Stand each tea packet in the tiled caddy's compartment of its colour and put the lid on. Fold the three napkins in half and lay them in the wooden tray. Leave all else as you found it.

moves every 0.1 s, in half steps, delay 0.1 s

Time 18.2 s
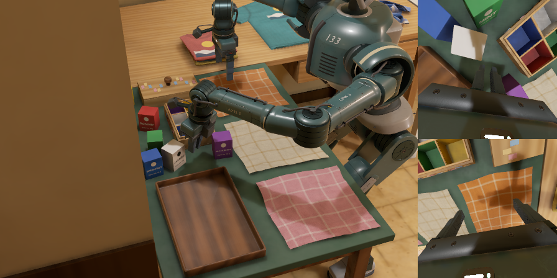C539 R504731629500600499471500596110e511688703 L480749548482598513559500581014e555697505

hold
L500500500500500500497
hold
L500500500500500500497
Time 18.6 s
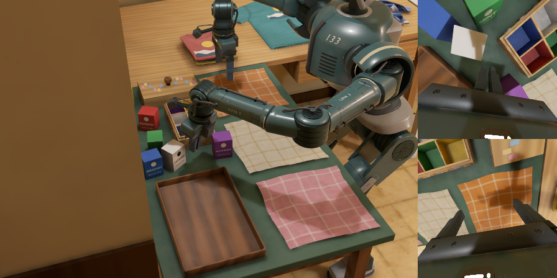C539 R504731629500600499471500596110e511688703 L480749548482598513559500581006e555697505

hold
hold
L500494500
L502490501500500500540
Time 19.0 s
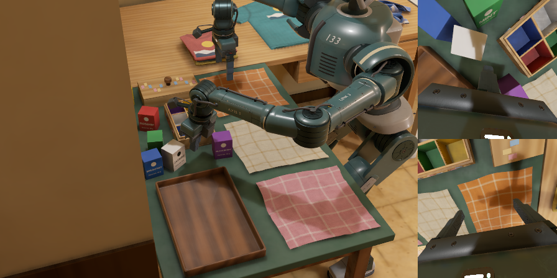C539 R504731629500600499471500596110e511688703 L480749548482598513559500581000e555697505

L503484499500500500540
L501476498500500500540
L501468498500500500540
L501464498500500500540
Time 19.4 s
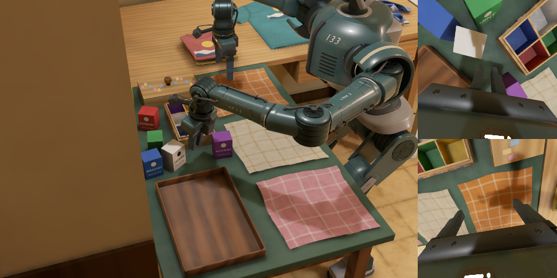C539 R504731629500600499471500596110e511688703 L480744548482598513559500581026e555694505

L492464497500500500536
L480466495
L466480493498502499500
L458494493
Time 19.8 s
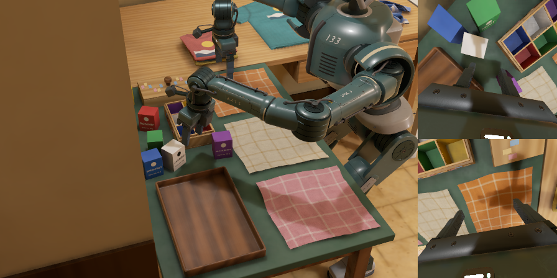C539 R504731629500600499471500596110e511688703 L478737547482598513559500581057e554692506

L459502494500502500500
L465504495500502500500
L473502495
L477502495
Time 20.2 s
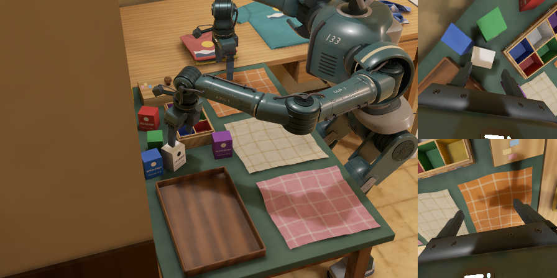C539 R504731629500600499471500596110e511688703 L469737546483598513561500580066e548692514

L483502497
L489500498500502500500
hold
hold
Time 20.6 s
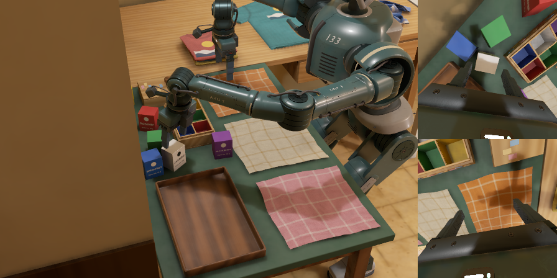C539 R504731629500600499471500596110e511688703 L466737545484598513561500579066e546692517

hold
hold
L500506500e504494498
L499510502
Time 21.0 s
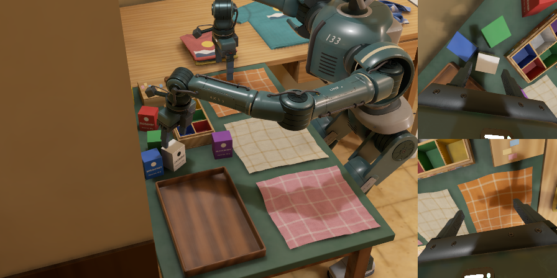C539 R504731629500600499471500596110e511688703 L466738545483598513561500579066e546692517

L500516500
L500524500
L500532500499500502500
L500532500
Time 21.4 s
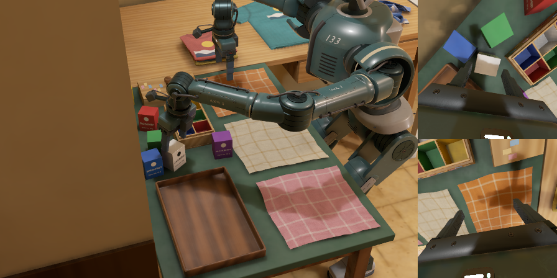C539 R504731629500600499471500596110e511688703 L466743545483598513561500579066e546694516

L500528500
L500524500
L500516500
L500508500
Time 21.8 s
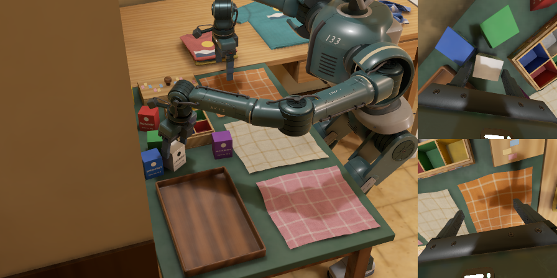C539 R504731629500600499471500596110e511688703 L466748545483598512561501579066e546697516

L500504500
hold
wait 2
L500500500500500500497
hold
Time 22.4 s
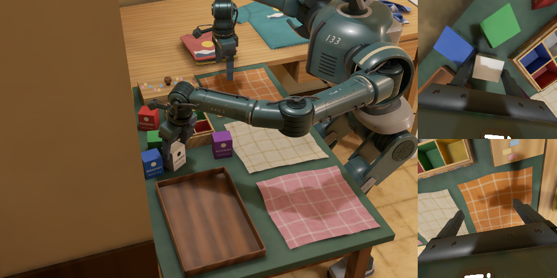C539 R504731629500600499471500596110e511688703 L466748545483598512561501579066e546697516

hold
L500500500500500500497
hold
L500500500500500500497
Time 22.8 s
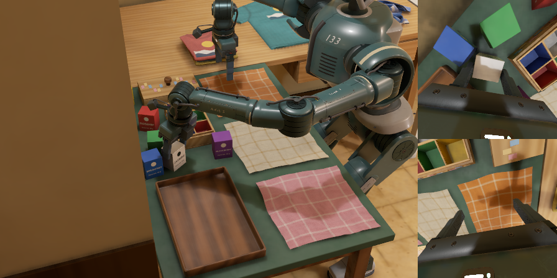C539 R504731629500600499471500596110e511688703 L466748545483598512561501579060e546697516

hold
L500500500500500500497
hold
L500500500500500500497
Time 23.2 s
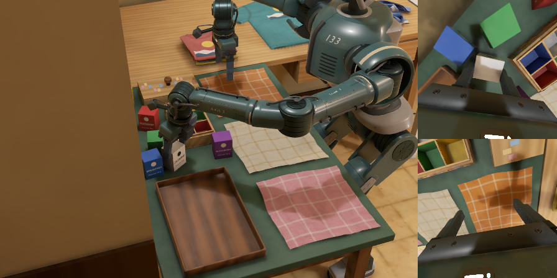C539 R504731629500600499471500596110e511688703 L466748545483598512561501579054e546697516

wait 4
L500492500
L502484501
L503472502
L506462501
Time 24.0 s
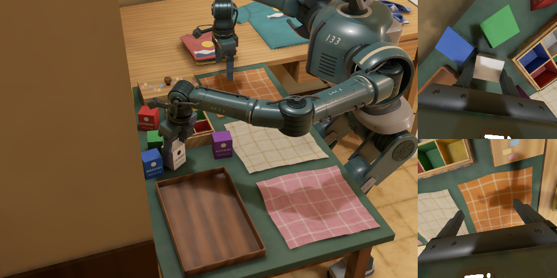C539 R504731629500600499471500596110e511688703 L466746545483598512561501579054e547695516

L508448503500498500500
L509442505500496500500
L508440517500488500500e503462502
L509450531500478500500e500466507
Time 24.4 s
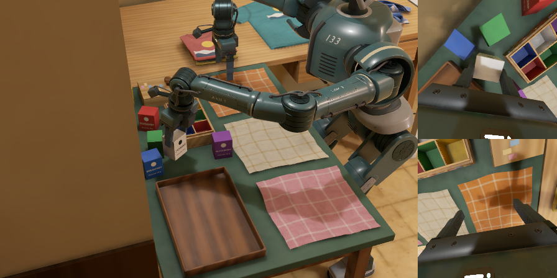C539 R504731629500600499471500596110e511688703 L467736546482598512560501580054e547691515

L505466541500472500500
L503484544500468500500
L504496543500466500500
L504500543502468501500
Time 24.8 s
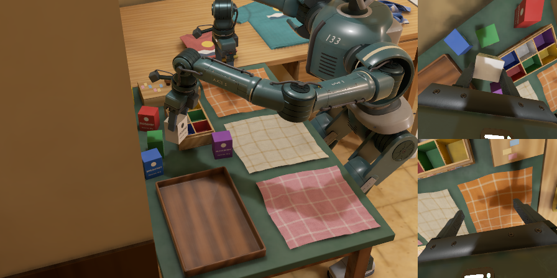C539 R504731629500600499471500596110e511688703 L469728555480598508540501592054e546686519

L501500543502468501500
L501500543501466498500
L501500543501466498500
L501500543502468501500
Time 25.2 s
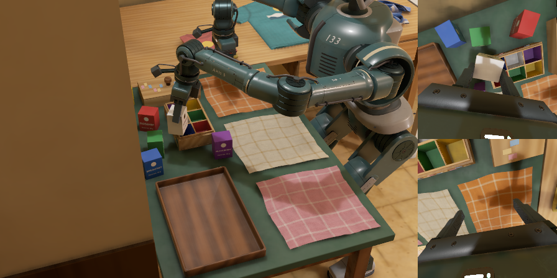C539 R504731629500600499471500596110e511688703 L469728564479598504519500598054e544685523

L501500543502468501500e488486530
L501500543500466500500
L501500543500466500500
L503502544500468500500
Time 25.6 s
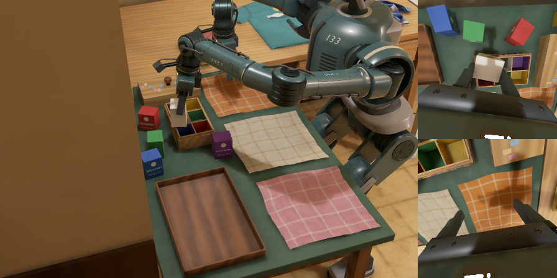C539 R504731629500600499471500596110e511688703 L470728575478598498490500600054e540682532

L501508543500472500500
L500514542502476501500
L500520535502486501500
L499522528500496500500
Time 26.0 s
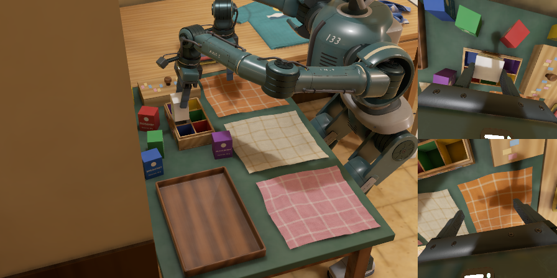C539 R504731629500600499471500596110e511688703 L470731584479598495470499595054e538683539

L498518518
L500512512500500500500
hold
hold
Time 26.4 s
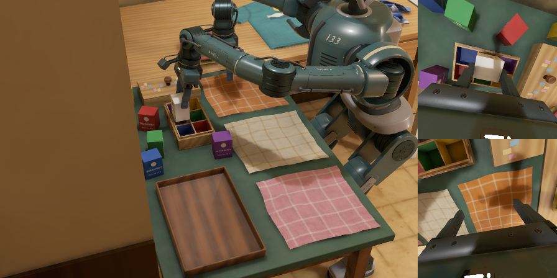C539 R504731629500600499471500596110e511688703 L470734587479598494469499595054e537685541

L500500500
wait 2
L500502500
L498506499
L498508499500502500500
L498510499
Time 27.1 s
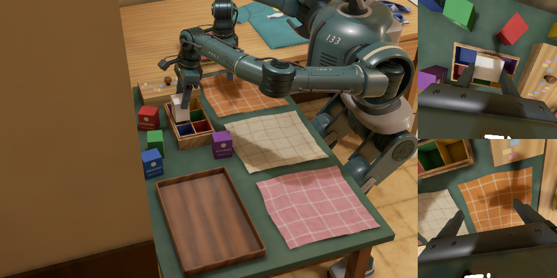C539 R504731629500600499471500596110e511688703 L469735587479598494470499595054e537685541

L500510500
L500510500
L500510500
L500512500
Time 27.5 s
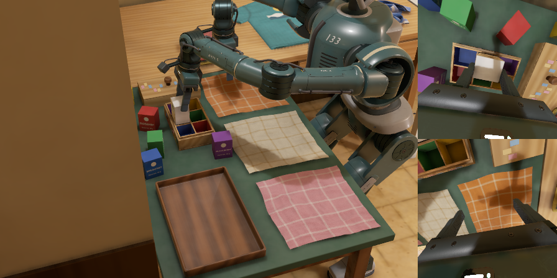C539 R504731629500600499471500596110e511688703 L469737587479598494470499596054e537687541

L500512500
L498510499
L498510499
L500512500498502499500
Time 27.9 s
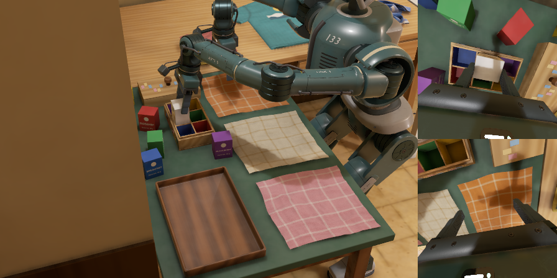C539 R504731629500600499471500596110e511688703 L469740587479598494470499595054e537688541

L502512501
L502510501500500500500
L500510500
L500510500
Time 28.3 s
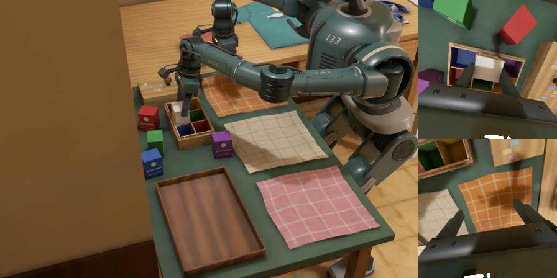C539 R504731629500600499471500596110e511688703 L469742587479598494471500596054e537689541

L500512500
L500512500e499498502
L500510500
L500508500
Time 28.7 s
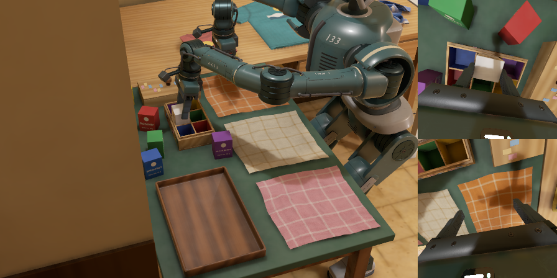C539 R504731629500600499471500596110e511688703 L469745587479598494471500596054e537690541

L500512500
L500512500
L500512500
L500500500
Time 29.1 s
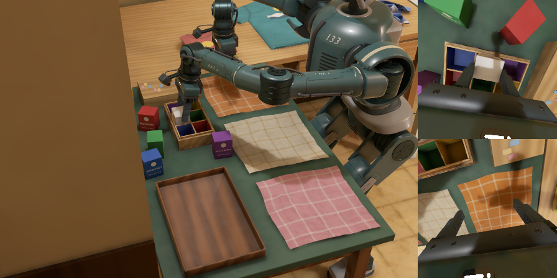C539 R504731629500600499471500596110e511688703 L469747587479598494471500596054e536691541

hold
hold
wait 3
L500500500500500500514
hold
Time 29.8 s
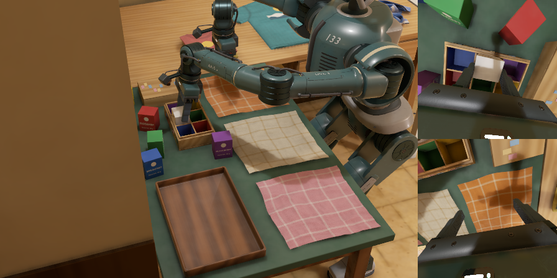C539 R504731629500600499471500596110e511688703 L469747587479598494471500596054e536691541

hold
hold
hold
hold
L502494501
